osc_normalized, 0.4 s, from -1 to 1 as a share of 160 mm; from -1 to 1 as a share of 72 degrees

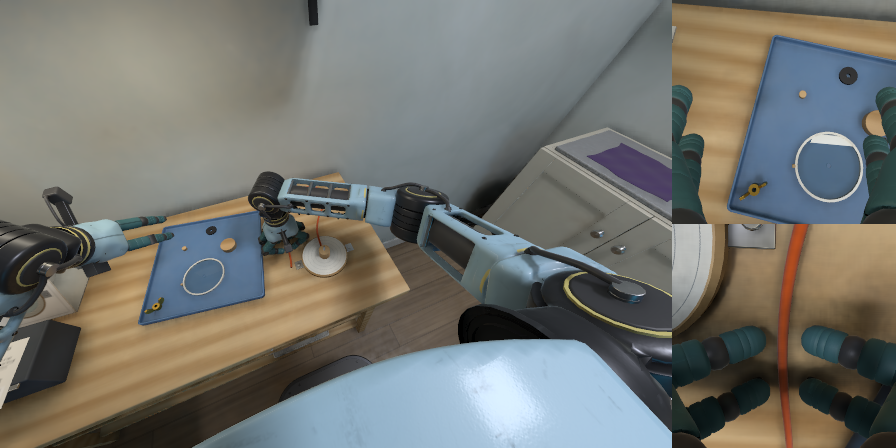R 486 -16 -7, 0 0 -100, -6 100 0, 18, tips 19 -17 109, 19 17 109, -19 17 109, -19 -17 109. L 500 275 174, 64 6 -76, 9 -100 0, 112, tips 19 66 131, 19 -66 131, -19 -66 131, -19 66 131. Base. Camera 122 -26 554, 56 -22 -80, -36 -93 0

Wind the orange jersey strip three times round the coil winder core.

[0.000, 0.000, 0.000, 0.000, 0.000, 0.000, 0.85, 0.000, 0.033, -0.002, 0.000, -0.033, -0.001, 0.000, -0.034, -0.002, 0.000, 0.032, -0.002, 0.000, 0.000, 0.000, 0.000, 0.000, 0.000, -1.00, 0.000, 0.000, 0.000, 0.000, 0.000, 0.000, 0.000, 0.000, 0.000, 0.000, 0.000, 0.000, 0.000, 0.000, 0.000]
